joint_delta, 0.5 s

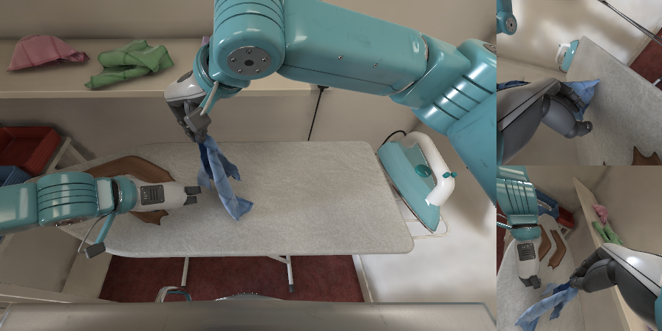R joints 88 11 -75 109 64 -78 43, 386 91 1166, 0 0 -100, 60 80 0, 0, tips 15 40 125, 21 49 125, 5 49 127. L joints 51 69 -81 137 36 -35 -8, 349 159 988, 45 -1 -89, -14 99 -8, 31, tips 15 -24 124, 21 -70 126, 4 -70 125. Torso joints 410. Base. Head 0 54. Camera 110 0 1456, 58 0 -81, 0 -100 0

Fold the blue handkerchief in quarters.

R501489498497495498508500t504534483i498481490m500487492 L503508498500514504493501t500500500i500499500m500500500 B500500500
